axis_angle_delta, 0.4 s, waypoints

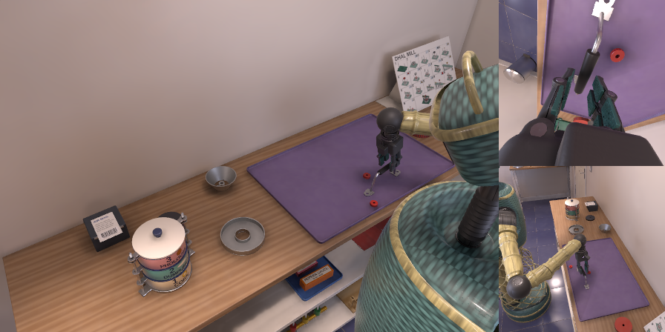R 499 -568 110, -2 -30 -95, 100 -3 -1, 36. Base. Camera -46 583 1087, 59 -49 -65, -65 -76 -3

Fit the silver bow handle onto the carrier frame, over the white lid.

position: 0.0 0.1 -2.0; rotation: 0.75 -0.43 0.50 0.1
base: 0.0 0.0 0.0
